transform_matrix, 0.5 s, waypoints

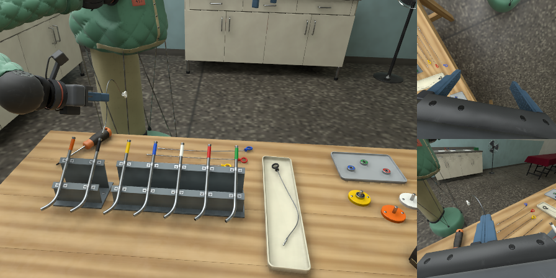R 690 -649 205, -2 92 -39, 97 12 23, 0. L 813 -66 384, 0 0 -100, 0 100 0, 110. Camera 1365 -1078 568, -51 67 -54, 79 62 2
right matrix: -0.256 0.966 -0.021 0.690 0.372 0.119 0.921 -0.649 0.892 0.228 -0.390 0.205; gripper: 0.000
left matrix: -1.000 0.000 -0.002 0.813 0.000 1.000 0.002 -0.066 0.002 0.002 -1.000 0.384; gripper: 0.110

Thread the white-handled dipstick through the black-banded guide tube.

right matrix: -0.198 0.980 -0.002 0.698 0.342 0.071 0.937 -0.661 0.918 0.185 -0.349 0.200
left matrix: -1.000 0.000 -0.001 0.813 0.000 1.000 0.001 -0.066 0.001 0.001 -1.000 0.384
